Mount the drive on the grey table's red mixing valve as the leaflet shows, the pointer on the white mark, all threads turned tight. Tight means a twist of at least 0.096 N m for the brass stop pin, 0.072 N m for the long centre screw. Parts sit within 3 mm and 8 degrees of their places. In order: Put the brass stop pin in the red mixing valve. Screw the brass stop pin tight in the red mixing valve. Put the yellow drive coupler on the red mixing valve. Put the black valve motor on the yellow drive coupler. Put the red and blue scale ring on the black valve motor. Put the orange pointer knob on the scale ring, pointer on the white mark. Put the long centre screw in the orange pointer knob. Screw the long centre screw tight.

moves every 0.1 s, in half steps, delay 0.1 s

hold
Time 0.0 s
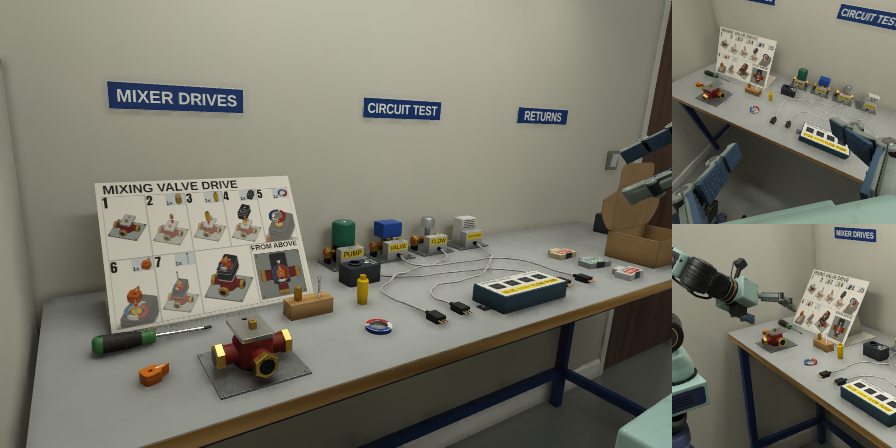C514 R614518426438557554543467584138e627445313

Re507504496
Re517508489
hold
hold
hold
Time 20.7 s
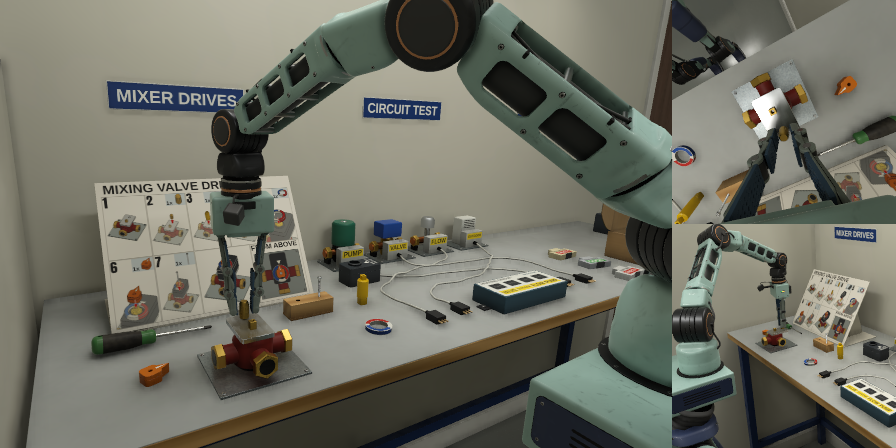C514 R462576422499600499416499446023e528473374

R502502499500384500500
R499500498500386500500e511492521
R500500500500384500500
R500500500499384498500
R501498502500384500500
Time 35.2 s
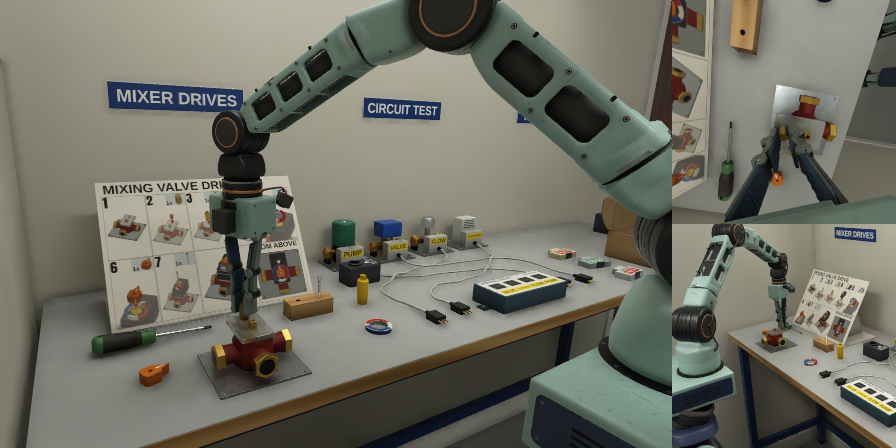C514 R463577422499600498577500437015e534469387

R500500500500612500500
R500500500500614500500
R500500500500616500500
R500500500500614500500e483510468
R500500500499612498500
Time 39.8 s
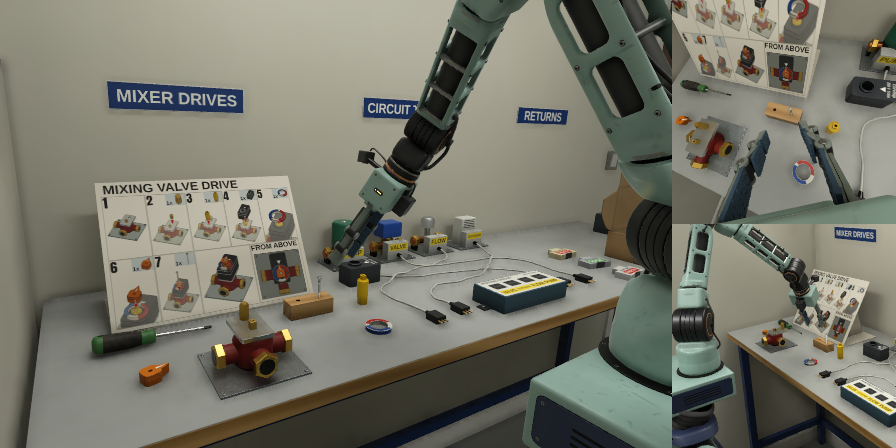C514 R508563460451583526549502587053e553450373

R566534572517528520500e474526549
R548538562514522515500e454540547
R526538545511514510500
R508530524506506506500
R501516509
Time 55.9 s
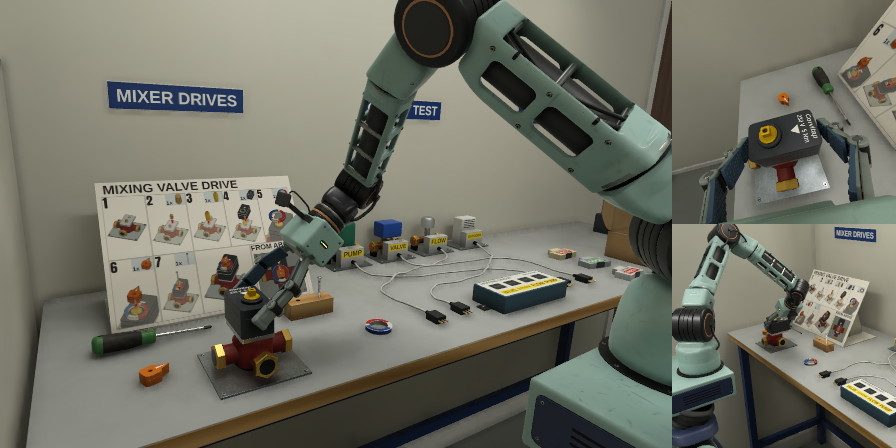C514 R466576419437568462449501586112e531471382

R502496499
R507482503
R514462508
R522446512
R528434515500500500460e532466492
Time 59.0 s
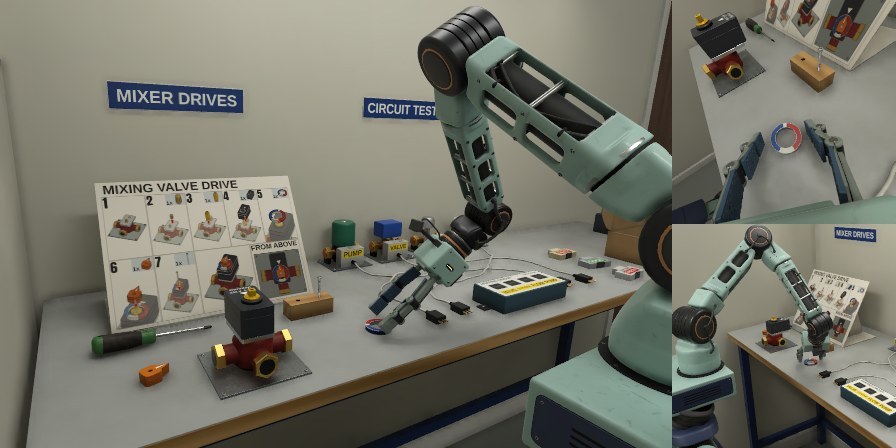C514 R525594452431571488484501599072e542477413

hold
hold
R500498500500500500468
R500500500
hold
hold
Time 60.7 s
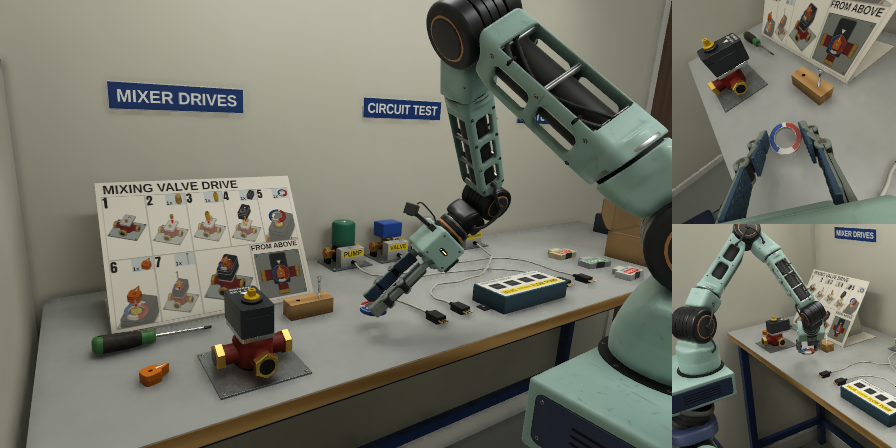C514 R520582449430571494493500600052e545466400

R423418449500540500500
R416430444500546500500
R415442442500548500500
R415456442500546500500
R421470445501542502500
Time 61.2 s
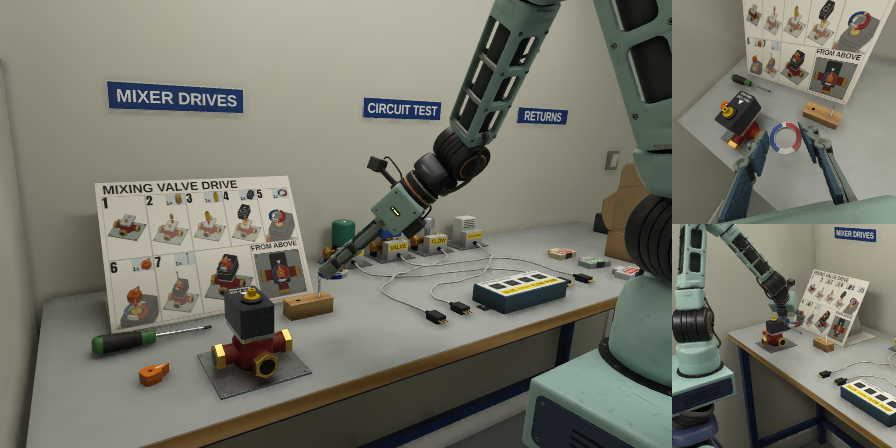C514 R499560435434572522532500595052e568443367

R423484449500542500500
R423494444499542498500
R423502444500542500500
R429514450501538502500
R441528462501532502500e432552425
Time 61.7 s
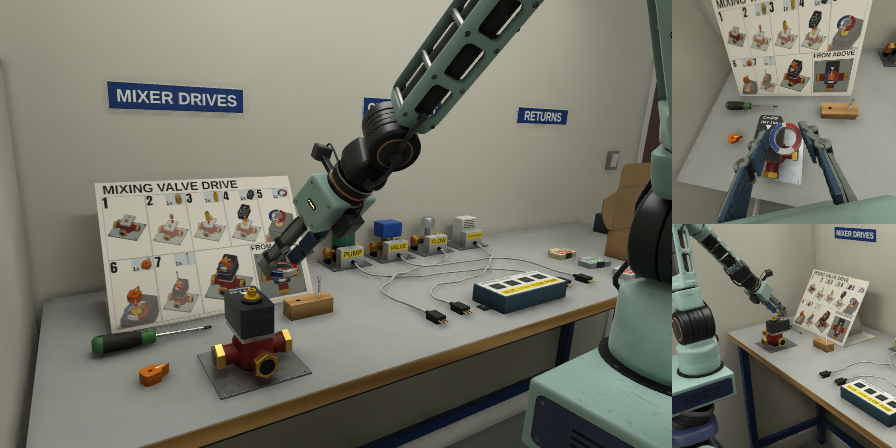C514 R478557419449573546567500574052e564446346

R464534476501520502500e449540459
R482530490501508502500e467526481
R496516498
hold
R500500500
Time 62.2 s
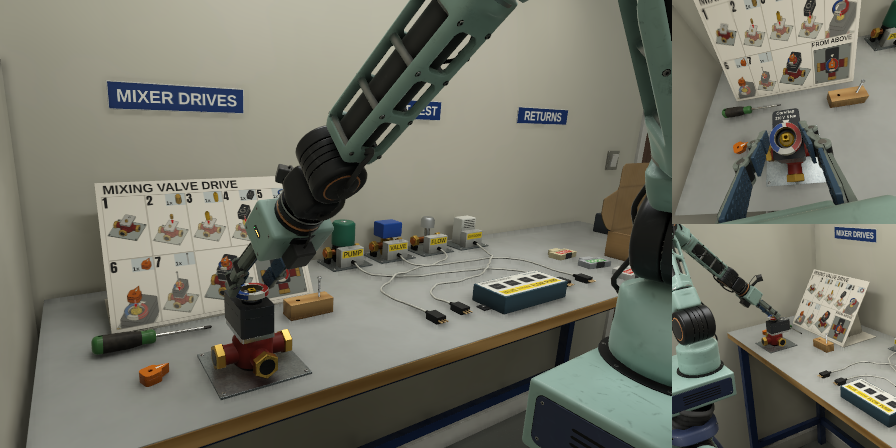C514 R470564413457572554578500562052e552456334

hold
hold
hold
R500502500500502500500
R499506503
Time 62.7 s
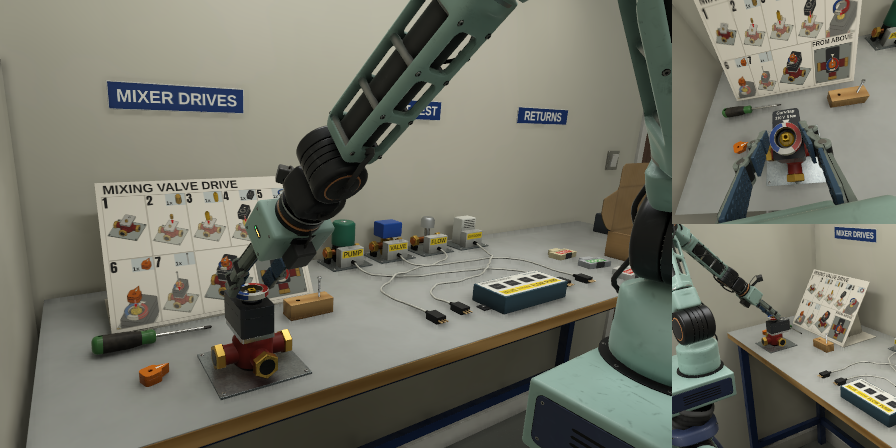C514 R470564413457572554578500562052e552455334

R499508503
R498508501
R500508500
R500510500
R500508500
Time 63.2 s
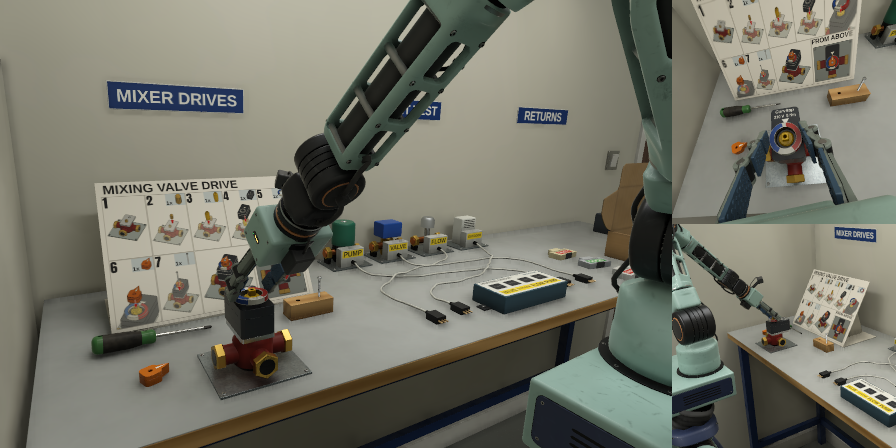C514 R469566413457572554579500562052e550457333

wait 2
R500504500
R498508501
R498512501
R498516501
R498522501
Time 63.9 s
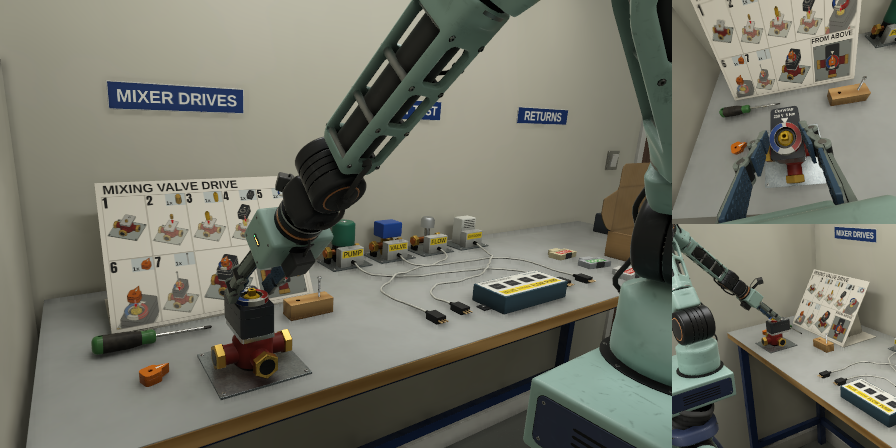C514 R469567413457572555579500562052e549458332

R497526502
R497530502
R497504502499500498500
R498502501
hold
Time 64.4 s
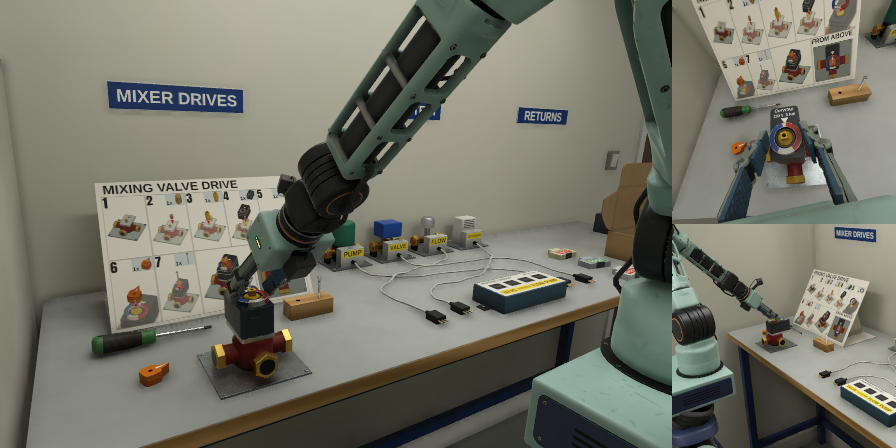C514 R469567413456571555579501562052e549460330

hold
hold
hold
R498502501499500498516
hold
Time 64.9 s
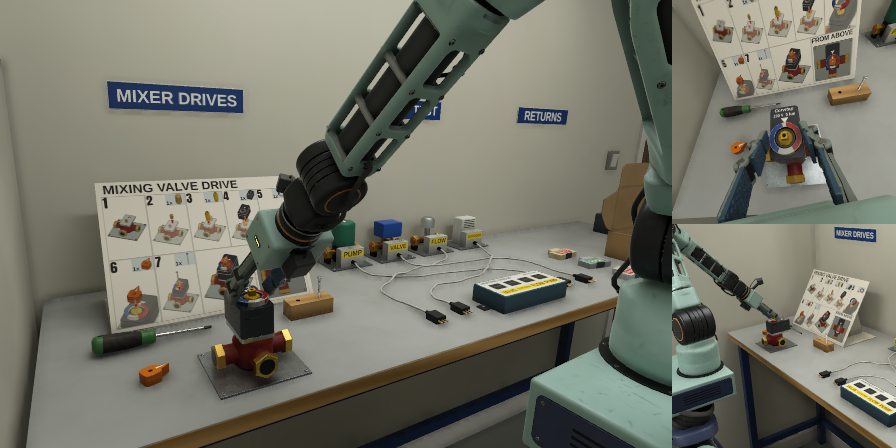C514 R469567413456572555579501562053e549459331

hold
hold
R501498497
R504486495
R506472491
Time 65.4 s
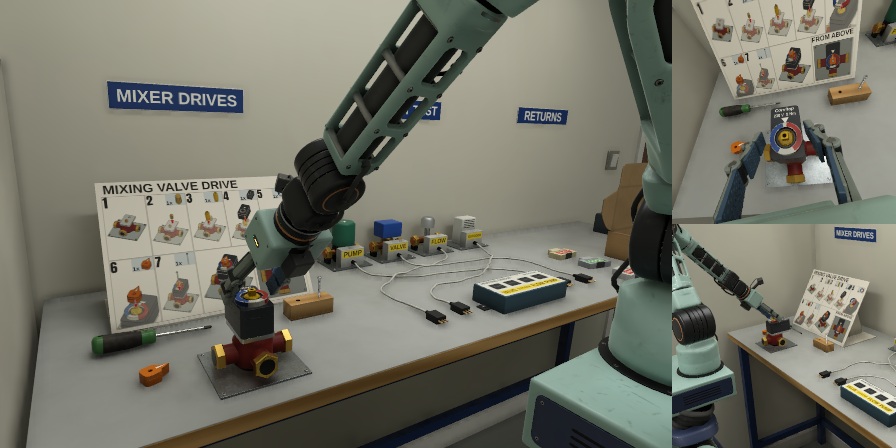C514 R469567413457572554579500562068e549458333

R496452486499498498500
R476440480499494498500
R447448467498486497500
R418472452495480496500
R409518456496480498500
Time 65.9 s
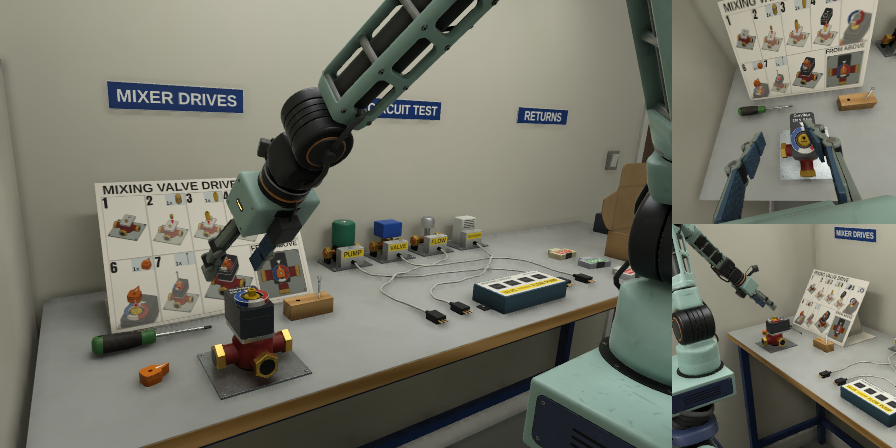C514 R462554406454574550574500568068e558450342

R413560462496480498500
R424590472496482498500e418552509
R438602484497486499500e417562502
R455600493498492501500
R468588498500494500500
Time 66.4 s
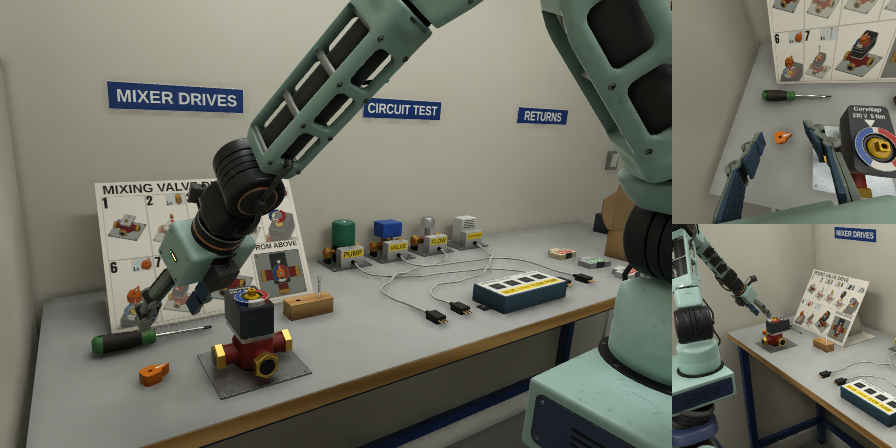C514 R441573398450576541563500577068e540460347

R480568503500496500500
R489544505
R495522503
hold
hold
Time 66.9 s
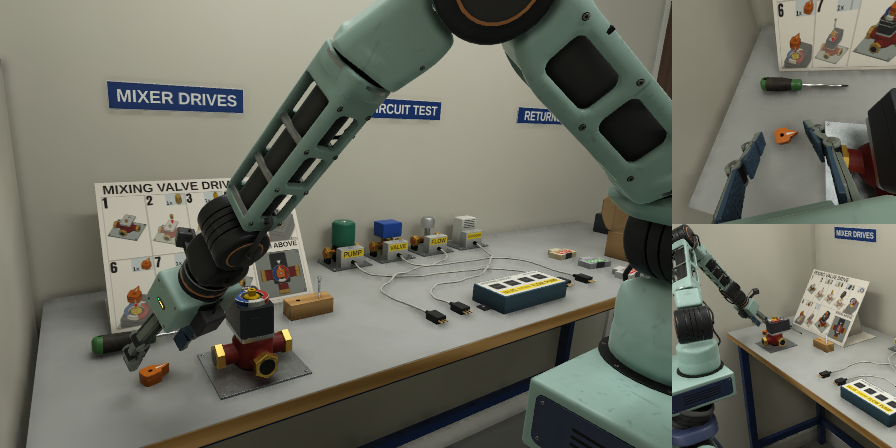C514 R437587399449576539562501579068e530472344

R502500499
hold
hold
hold
R495520503
R489538509
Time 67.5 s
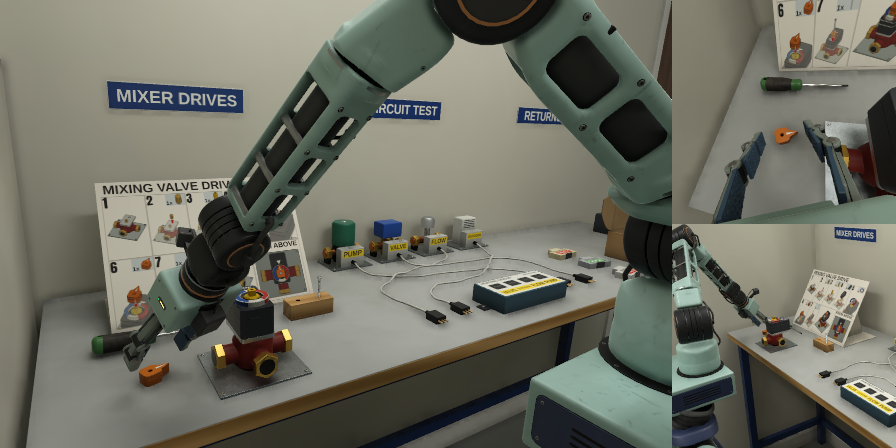C514 R437587399449576539562501579068e530472344

R489542509500502500500
R492530505
R495516503
hold
hold
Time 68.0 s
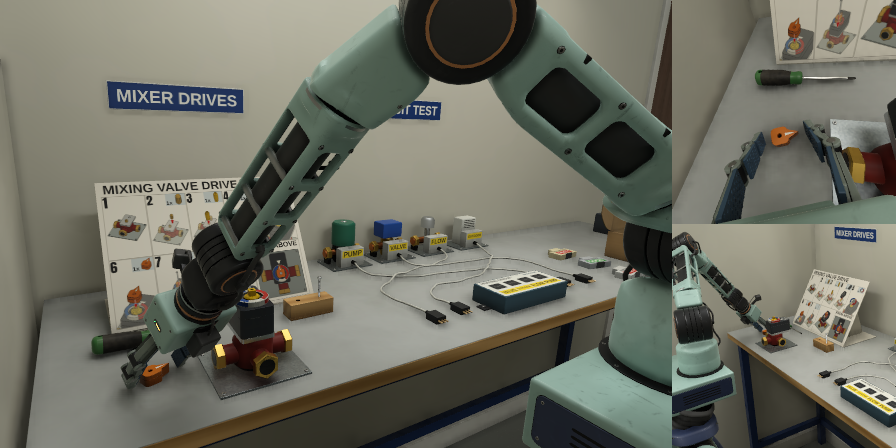C514 R435595400449576540562501578068e525479342

R502498499500500500467
hold
R499500498
hold
hold
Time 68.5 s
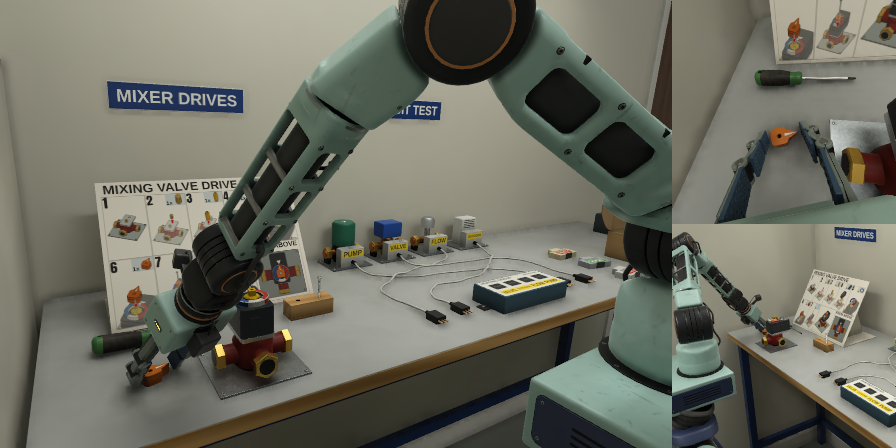C514 R435595400449576540562501578048e525479342

hold
hold
hold
R501492502
R501482502500498500500
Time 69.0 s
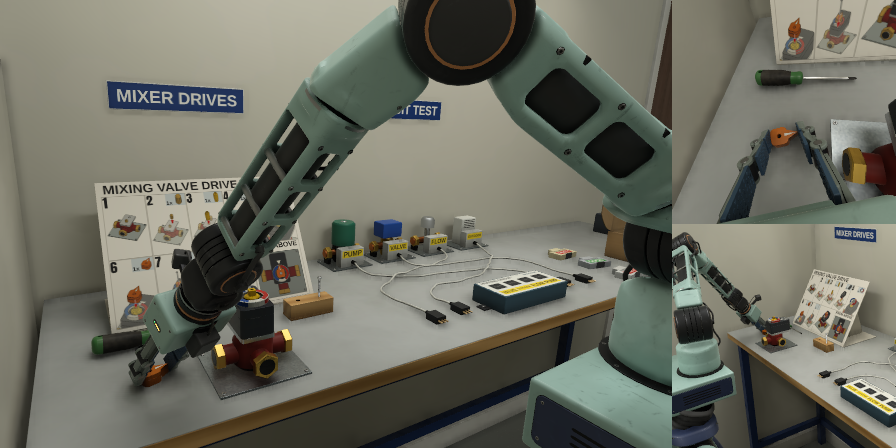C514 R435595400449576540562501578044e525479342

R507464503500494500500
R513446506500488500500
R527422514500474500500
R538414519499464498500
R532434518497468499500
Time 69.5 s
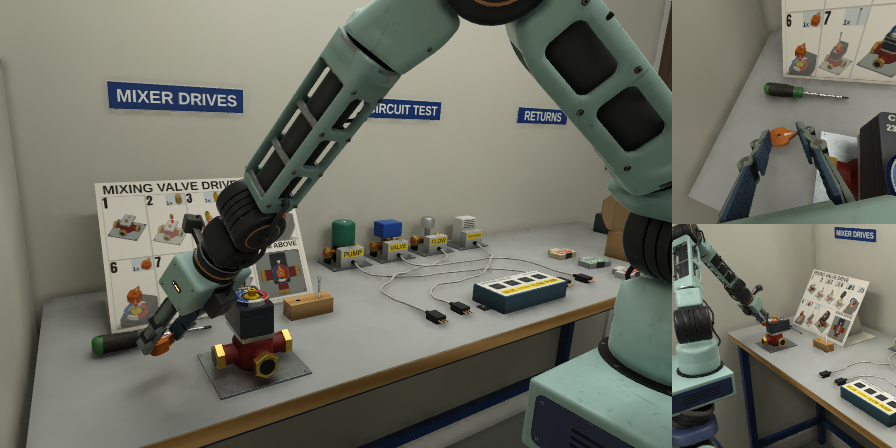C514 R439580402444576533550500586044e532468349

R522460512498476501500
R516476507500482500500
R516478507500484500500
R517480508500484500500e534480554
R517484508499484498500e536484565
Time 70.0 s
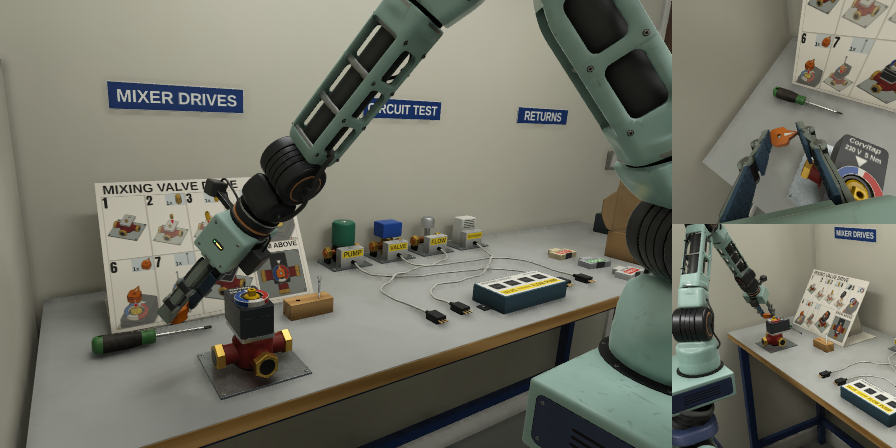C514 R444570405438576520531501595044e545455368

R518484506499482498500e545486583
R520470513499476503500e548484562
R531462519499466503500e544482525
R543462516499460498500e539482509
R550462523499452498500e537486514
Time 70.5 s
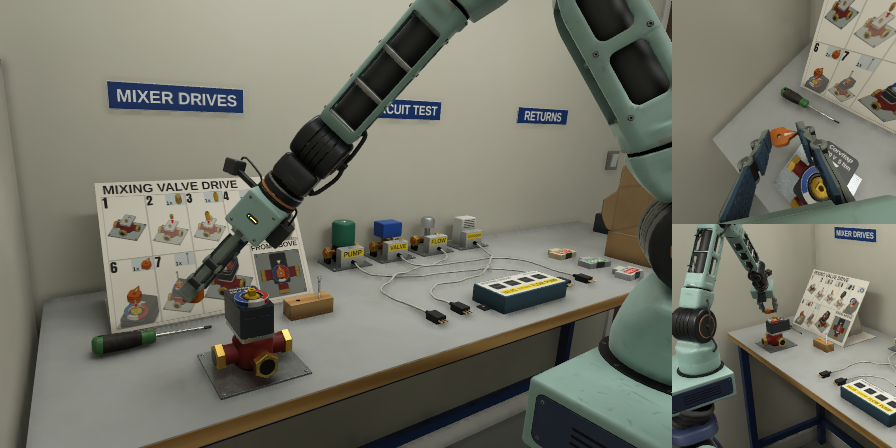C514 R451561409434575504507501600044e557450382

R560466531500442500500
R566470534500436500500
R561486530500442500500
R545504524500456500500
R527518514500472500500
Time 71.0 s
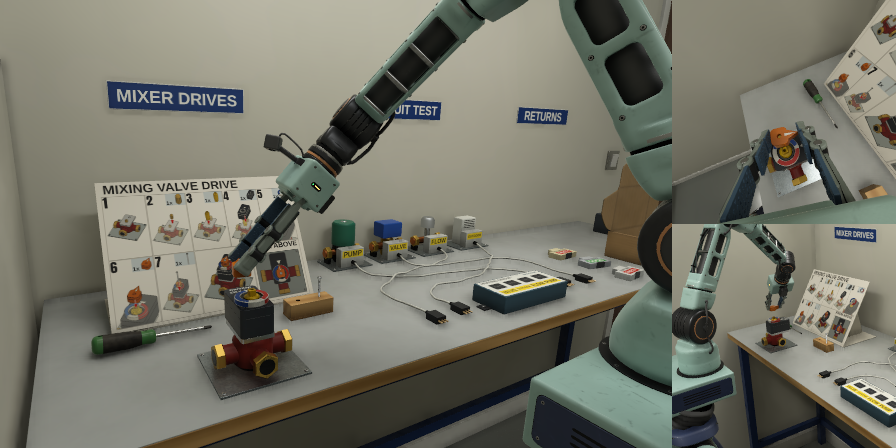C514 R466554417440575472458500591044e564449390

R513520506500486500500
R504512502
hold
hold
hold
hold
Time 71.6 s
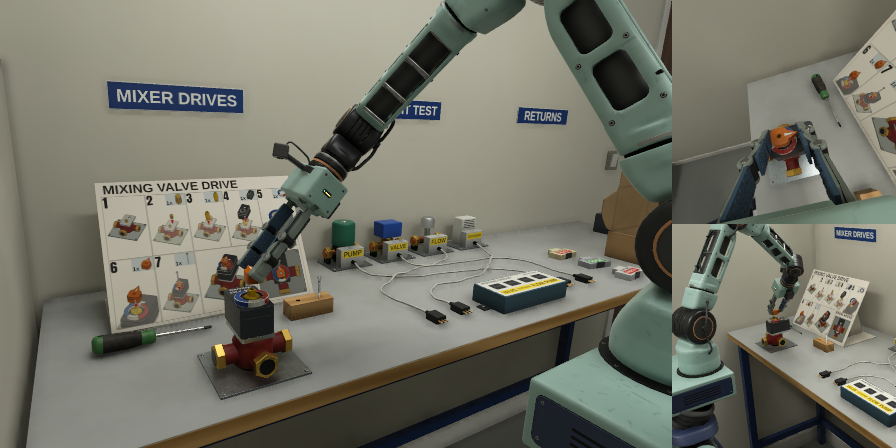C514 R469557418443575466449500586044e562452395

R499500498
R496504498500498500500
R495508496
R495510496
R498510497
R500510500
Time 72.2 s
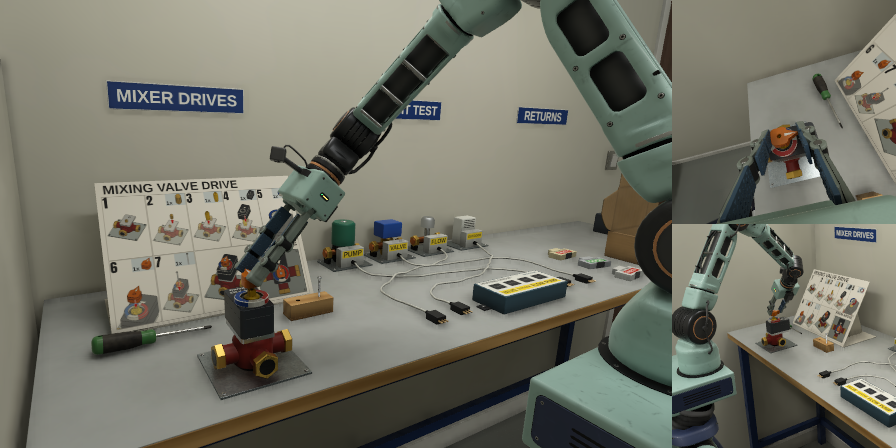C514 R468559417443575466448500586044e561453396

R500510500
R500510500
R502510499
R500512500
R500514500
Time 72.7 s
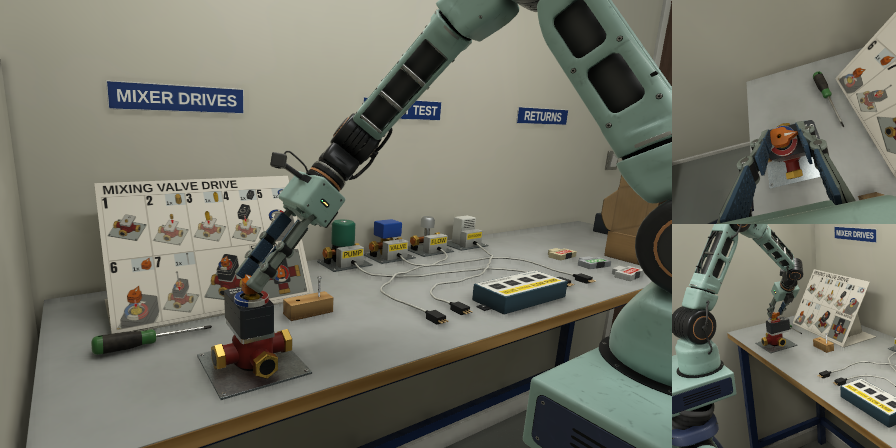C514 R468561417443575466448500586044e560454397

R501508502
hold
hold
R498502501500500500515
hold
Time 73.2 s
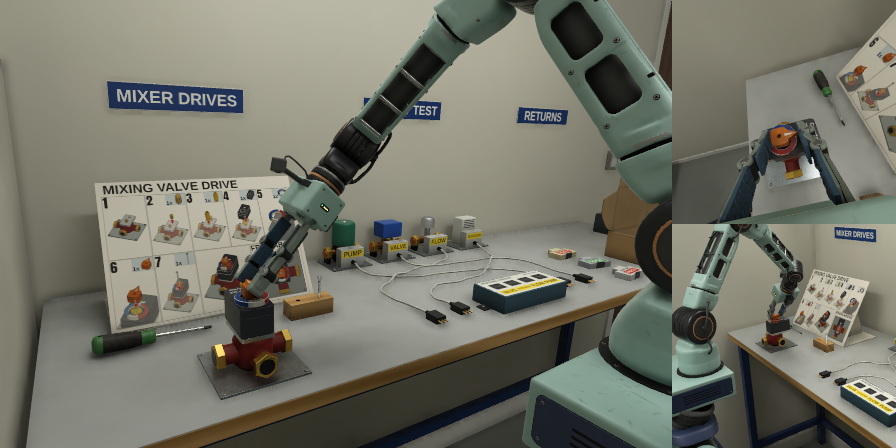C514 R468563417443575465448500586044e560454398

hold
hold
R502498499
R507484503
R511466507500498500469
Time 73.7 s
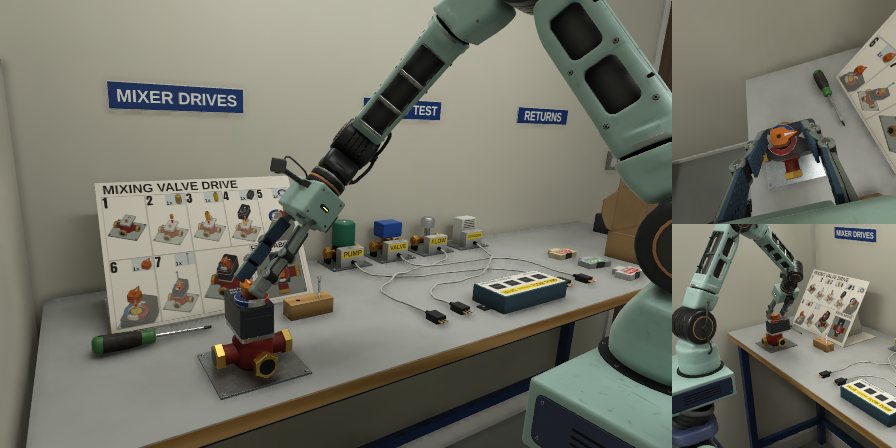C514 R468563417443575465448500586059e560454398

R520456525504478495500
R528460544509454488500
R533474560515434483500
R536482569522422482500
R536492572524418485500
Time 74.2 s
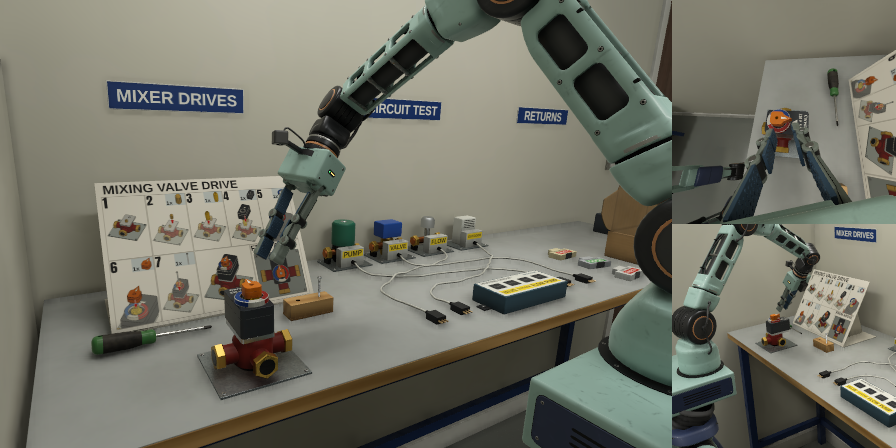C514 R475553428466583455420499560028e558457401

R533498571526414489500
R533504571528412492500
R530510571529412498500
R527516570528414504500
R526520569528416506500
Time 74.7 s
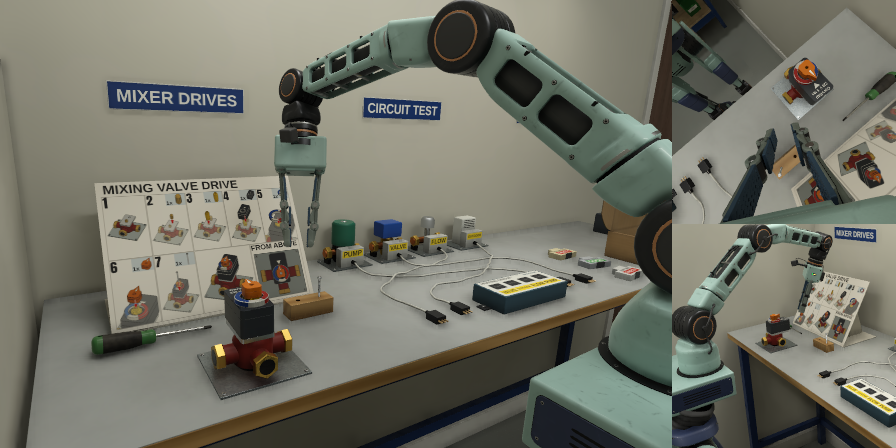C514 R484553448503595468401498483028e546473411

R526526571528414511500
R525534570524416516500
R523546563521422518500
R519554554516434518500
R512550535510454513500
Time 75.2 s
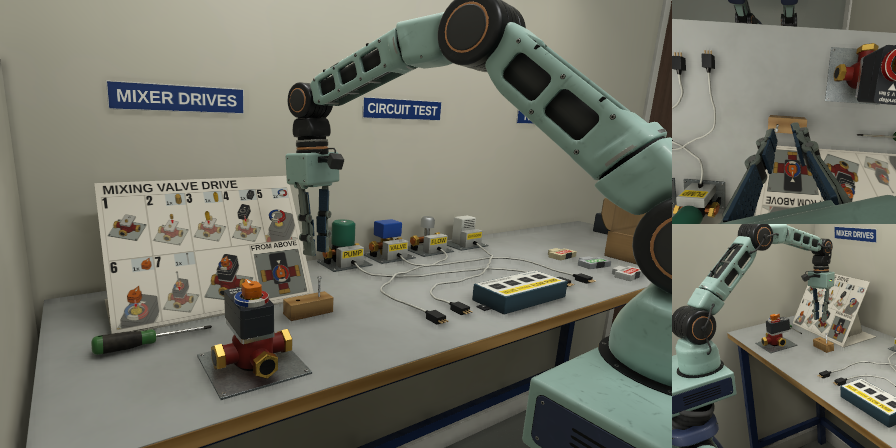C514 R490563466504600495441498419028e549470412

R508544521506474506500
R500526507502490503500
R501510502
hold
R500500500
